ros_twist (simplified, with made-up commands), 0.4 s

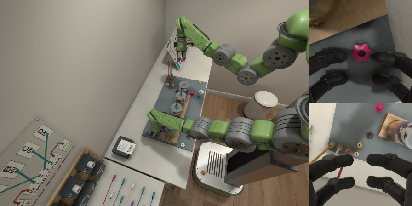R 565 -400 342, 0 0 -100, -35 94 0, 17, tips 18 -16 130, 18 16 131, -18 17 131, -18 -17 130. L 601 86 17, 0 0 -100, 38 93 0, 36, tips 18 26 131, 18 -26 131, -18 -26 131, -18 26 131. Base. Camera 388 485 1022, 27 -53 -81, -93 -34 -8

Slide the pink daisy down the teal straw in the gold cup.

right_twist: {linear: {x: 0.000, y: 0.000, z: 0.000}, angular: {x: 0.00, y: 0.00, z: 0.00}}
right_gripper: {position: 0.017}
right_thumb: {thumb_x: 0.000, thumb_y: 0.000, thumb_z: 0.000}
right_index: {index_x: 0.000, index_y: 0.000, index_z: 0.000}
right_middle: {middle_x: 0.000, middle_y: 0.000, middle_z: 0.000}
right_ring: {ring_x: 0.000, ring_y: 0.000, ring_z: 0.000}
left_twist: {linear: {x: 0.000, y: 0.000, z: -0.019}, angular: {x: 0.00, y: 0.00, z: 0.00}}
left_gripper: {position: 0.036}
left_thumb: {thumb_x: 0.000, thumb_y: 0.000, thumb_z: 0.000}
left_index: {index_x: 0.000, index_y: 0.000, index_z: 0.000}
left_middle: {middle_x: 0.000, middle_y: 0.000, middle_z: 0.000}
left_ring: {ring_x: 0.000, ring_y: 0.000, ring_z: 0.000}
cmd_vel: {linear: {x: 0.000, y: 0.000}, angular: {z: 0.000}}
